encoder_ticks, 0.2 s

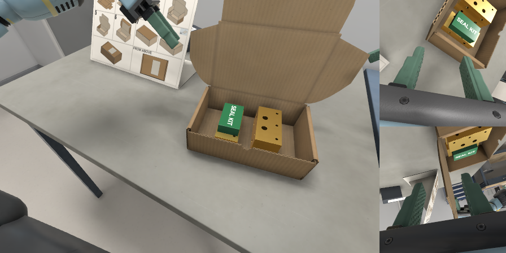R joints 129 32 -75 44 -49 97 -65, 650 -216 196, -8 76 -64, -99 -2 11, 50. L joints 133 43 -80 72 126 -84 -32, 611 203 197, 5 -65 -75, -92 -32 22, 50. Torso joints 328. Base. Head 19 47. Camera 214 26 368, 65 22 -73, 32 -95 0
3520,2412,1195,2547,1487,3154,1304,50,3564,2541,1133,2871,3476,1097,1681,50,328,0,0,2048,2264,2583

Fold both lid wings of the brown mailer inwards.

3520,2412,1195,2547,1487,3154,1304,50,3519,2471,1185,2709,3516,1031,1455,50,328,0,0,2048,2263,2583
